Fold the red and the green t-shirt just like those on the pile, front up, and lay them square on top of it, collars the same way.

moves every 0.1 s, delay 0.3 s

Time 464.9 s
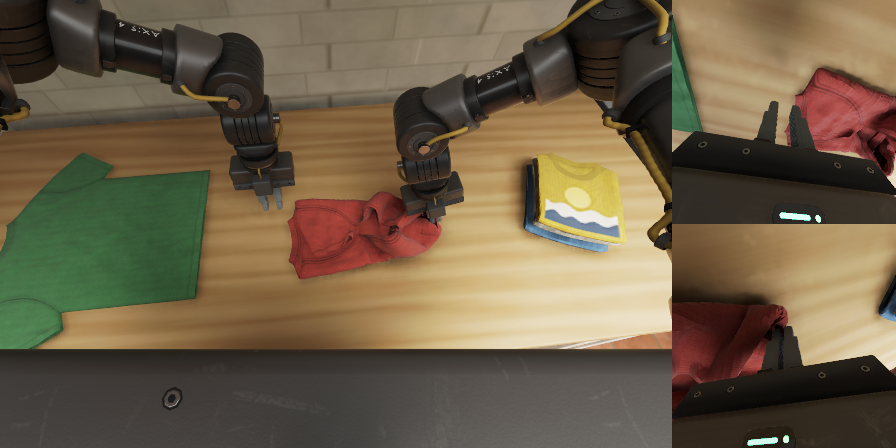C560 R557654344534594504593466512004e577547336 L470643340501600492599500513018e419541332 E500560

L514515485502500500500
L509515490502500500500
L505516494503500500500
L502516497
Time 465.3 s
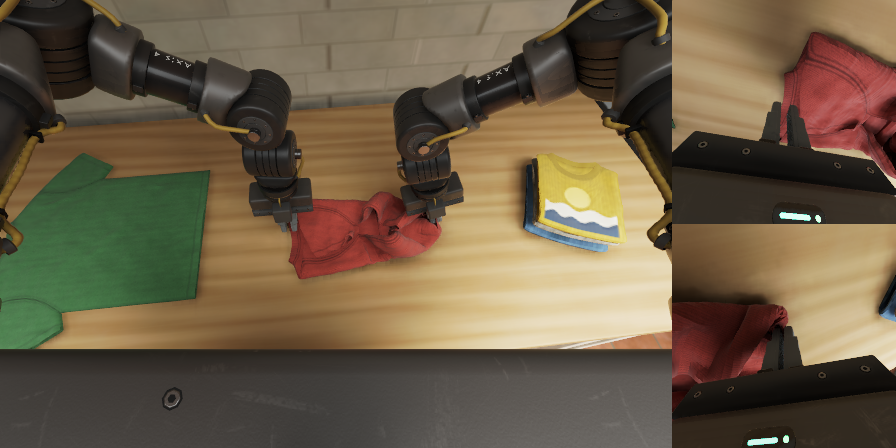C560 R557654344534594504593466512004e577547336 L477650332501600495599500513011e426547333 E500560

L501514499502500500500
L500510500502500500500
L500507500
L500504500
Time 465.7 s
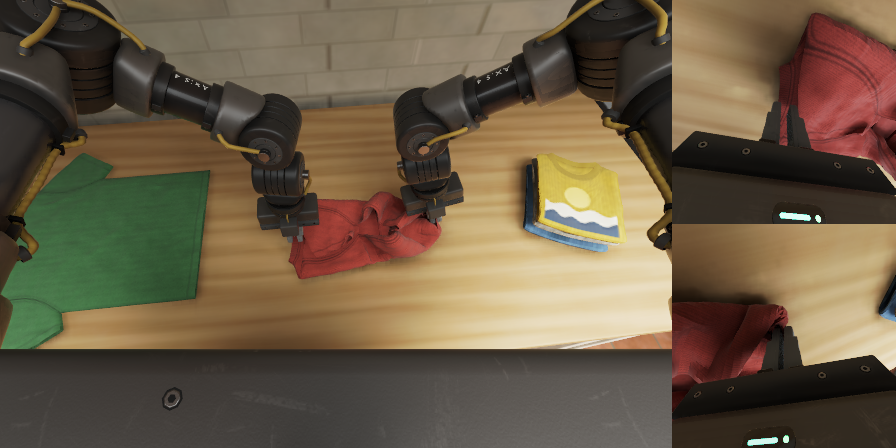C560 R557654344534594504593466512004e577547336 L479656330501600498599500513011e428552333 E500560

L500503500
hold
hold
L500500500
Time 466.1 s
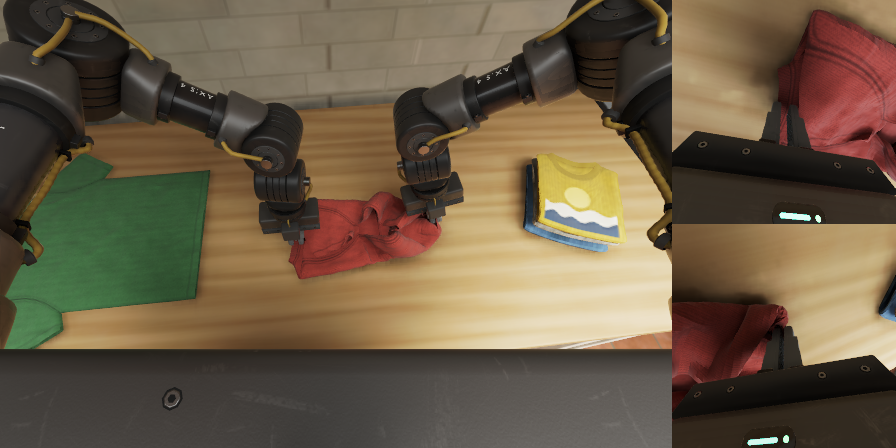C560 R557654344534594504593466512004e577547336 L479658330501600500599500513011e429554333 E500560

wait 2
L500501500
hold
R501499500 L500501500
R502497500
R504494500
R506492500
R508491500
